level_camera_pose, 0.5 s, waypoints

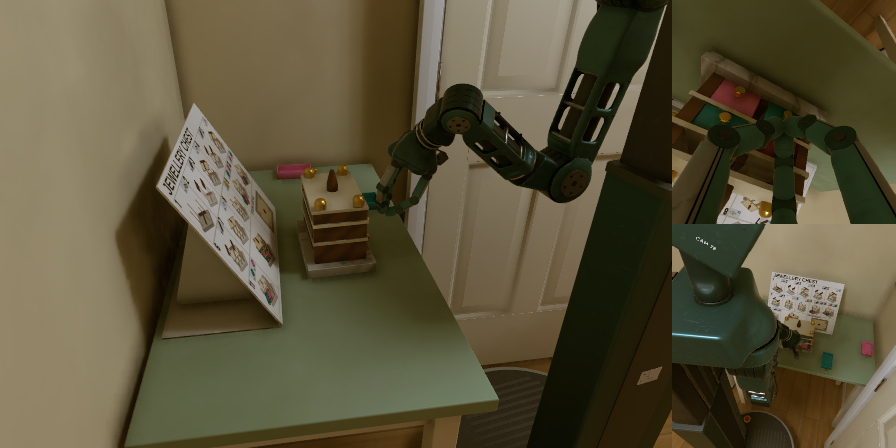R 95 433 836, -42 90 -7, 17 0 -98, 0, tips 0 -8 152, 7 4 153, -7 4 153. Base. Camera 1331, 0 49 87, 100 1 0
R524608459458590493517500402000t500500500i500500500m500500500 B500500500

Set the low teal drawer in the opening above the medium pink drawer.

R520613497446584492514500401026t500487500i512507500m488507500
